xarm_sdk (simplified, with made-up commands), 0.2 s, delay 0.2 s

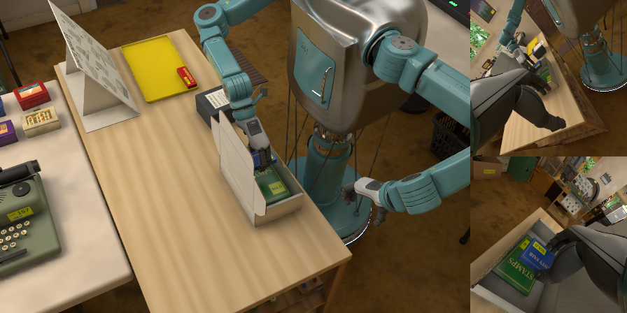R 403 144 871, -1 0 -100, 2 100 0, 51, tips 15 13 124, 21 79 125, 4 79 125. L 293 470 958, 0 0 -100, -18 98 0, 70, tips 15 -4 125, 22 -89 125, 4 -89 125. Base. Camera 854 893 1899, -29 -58 -76, -89 45 -1
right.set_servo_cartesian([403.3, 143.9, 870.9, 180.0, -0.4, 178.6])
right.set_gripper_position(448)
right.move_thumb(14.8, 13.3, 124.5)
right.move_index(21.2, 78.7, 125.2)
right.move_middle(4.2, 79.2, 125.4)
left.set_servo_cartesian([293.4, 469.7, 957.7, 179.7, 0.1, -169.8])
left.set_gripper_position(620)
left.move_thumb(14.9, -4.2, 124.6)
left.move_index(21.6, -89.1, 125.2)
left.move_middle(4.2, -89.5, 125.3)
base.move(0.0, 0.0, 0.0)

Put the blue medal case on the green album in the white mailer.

right.set_servo_cartesian([407.5, 208.8, 868.6, 179.6, 0.0, 178.5])
right.set_gripper_position(318)
right.move_thumb(16.0, 34.5, 121.4)
right.move_index(20.2, 65.2, 123.2)
right.move_middle(4.4, 71.8, 123.3)
left.set_servo_cartesian([293.3, 469.7, 957.8, 179.8, 0.1, -169.8])
left.set_gripper_position(619)
left.move_thumb(14.8, -4.5, 124.6)
left.move_index(20.8, -89.0, 125.2)
left.move_middle(4.1, -89.2, 125.4)
base.move(0.0, 0.1, 0.0)
